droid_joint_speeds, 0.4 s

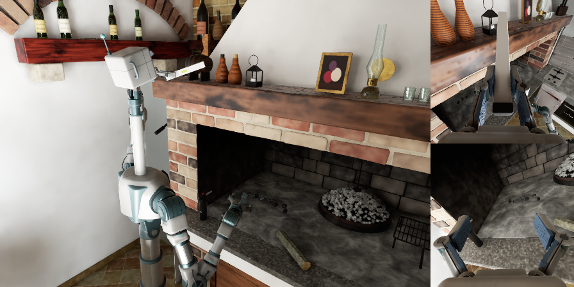R joints 0 20 11 139 -122 56 4, 458 -208 396, 82 57 -7, 51 -78 -37, 96. L joints 152 32 -49 78 -90 95 37, 250 130 1041, 86 -51 -12, -51 -86 0, 21. Torso joints 569. Base. Camera -463 -1222 1177, 56 77 -32, 81 -59 0

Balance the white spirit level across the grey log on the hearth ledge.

[0.00, 0.00, -0.01, 0.01, -0.01, 0.00, 0.01, 0.00, 0.00, 0.01, 0.00, 0.00, 0.00, 0.00, 0.00, 1.00, 0.000, -0.010, -0.051, -0.010]
